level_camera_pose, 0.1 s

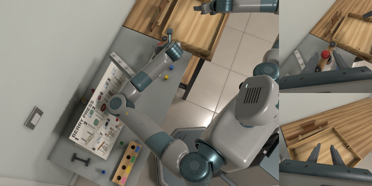R 349 1262 1012, -28 77 57, 90 0 44, 42. L 117 1245 744, -14 79 59, 97 0 23, 61. Base. Camera 1434, 0 93 36, 100 0 0
R587815503472577557590500544042 L529811436486579559597500523061 B500500500

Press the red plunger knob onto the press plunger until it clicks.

L531805431486579559597500523061
